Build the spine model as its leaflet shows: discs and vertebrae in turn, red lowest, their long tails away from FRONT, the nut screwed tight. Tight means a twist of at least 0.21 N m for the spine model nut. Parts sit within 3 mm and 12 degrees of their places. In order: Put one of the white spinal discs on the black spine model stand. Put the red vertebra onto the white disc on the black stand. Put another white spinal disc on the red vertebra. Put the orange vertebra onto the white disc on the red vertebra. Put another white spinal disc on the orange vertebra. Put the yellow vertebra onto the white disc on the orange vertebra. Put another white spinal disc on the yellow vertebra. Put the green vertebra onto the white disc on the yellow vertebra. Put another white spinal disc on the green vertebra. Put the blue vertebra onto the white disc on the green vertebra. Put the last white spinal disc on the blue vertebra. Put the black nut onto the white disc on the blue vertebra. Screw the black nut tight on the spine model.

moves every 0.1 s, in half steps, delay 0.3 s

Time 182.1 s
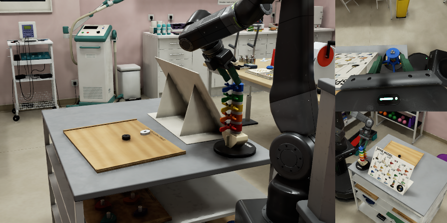C517 R552567569551581527546500411051e572484485

R404532536500484500500
R412542544500484500500
R418546548500484500500
R422548553501484502500
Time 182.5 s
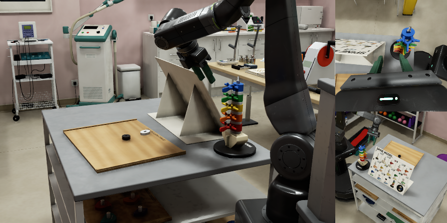C517 R530570574548582532556500417047e559488493

R422550555501484502500
R424552554499484503500
R425552556500486504500
R427554555500486504500
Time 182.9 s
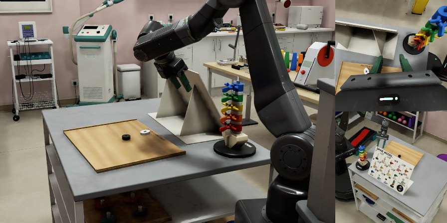C517 R512581586544582537565499424047e544496503

R430558552499486503500
R434564551499488503500
R437568549499490503500
R448574543501492502500
